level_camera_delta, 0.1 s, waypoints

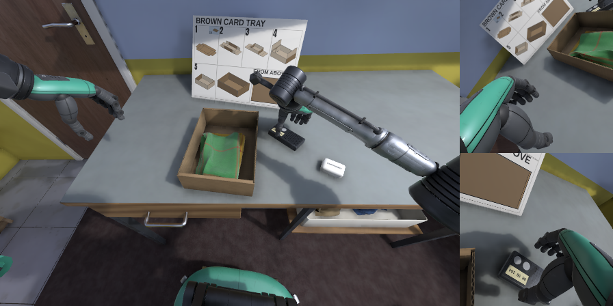R 180 393 424, -1 100 2, 71 -1 70, 79, tips 15 0 125, 21 94 126, 4 94 125, -13 94 121, -27 92 108. L -311 266 304, 0 100 0, -50 0 -87, 67, tips 15 -6 125, 21 -88 126, 4 -88 125, -13 -88 121, -27 -90 109. Base. Head 8 40. Camera 1221, -2 79 62, 100 3 0

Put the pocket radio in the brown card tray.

R501509488500501499500t500500500i500500500m500500500r500499500l499503499 L500500501500500500501t500499500i500500500m500501500r500500500l500501501 B500500500 E496500
